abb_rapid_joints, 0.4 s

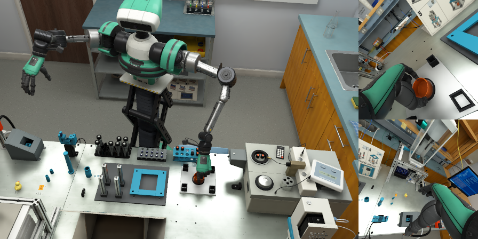R joints 103 39 -67 78 -109 93 -145, 574 -207 503, 0 0 -100, 100 0 0, 96, tips 15 -12 123, 21 106 124, 4 106 125, -13 107 122, -28 104 102. L joints 45 92 -82 96 44 -25 62, 390 544 47, 0 1 -100, -93 -37 0, 34, tips 16 -12 124, 15 -77 125, 7 -45 63, -10 -43 56, -22 -42 51. Torso joints 429. Base. Camera 1394 840 1468, -66 -28 -70, -43 90 4
T_ROB_R: MoveAbsJ [103.3,39.5,-67.2,78.3,-109.2,92.9,-145.3], vmax, fine, tool0;
T_ROB_R: g_MoveTo 96.0;
T_ROB_R: Set_thumb [14.9,-12.0,123.1];
T_ROB_R: Set_index [21.1,105.6,124.2];
T_ROB_R: Set_middle [3.9,106.3,125.3];
T_ROB_R: Set_ring [-12.6,106.7,121.6];
T_ROB_R: Set_little [-28.1,104.4,102.2];
T_ROB_L: MoveAbsJ [44.9,92.0,-82.4,96.4,44.1,-24.8,62.1], vmax, fine, tool0;
T_ROB_L: g_MoveTo 34.1;
T_ROB_L: Set_thumb [15.5,-12.0,124.3];
T_ROB_L: Set_index [15.4,-77.3,125.2];
T_ROB_L: Set_middle [6.5,-44.8,62.6];
T_ROB_L: Set_ring [-10.5,-43.0,56.0];
T_ROB_L: Set_little [-22.1,-41.9,50.6];
Set_torso [428.5];
Set_base [0.0,0.0,0.0];

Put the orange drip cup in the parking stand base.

T_ROB_R: MoveAbsJ [103.4,39.3,-67.2,78.2,-109.3,93.0,-145.2], vmax, fine, tool0;
T_ROB_L: MoveAbsJ [44.5,91.3,-82.8,95.4,43.1,-24.1,63.0], vmax, fine, tool0;
T_ROB_L: g_MoveTo 18.9;
T_ROB_L: Set_thumb [14.4,-23.1,123.3];
T_ROB_L: Set_index [16.4,-67.4,124.2];
T_ROB_L: Set_middle [6.5,-44.9,62.6];
T_ROB_L: Set_ring [-10.7,-43.2,56.0];
T_ROB_L: Set_little [-21.6,-41.4,50.9];
Set_base [-0.1,0.0,0.0];
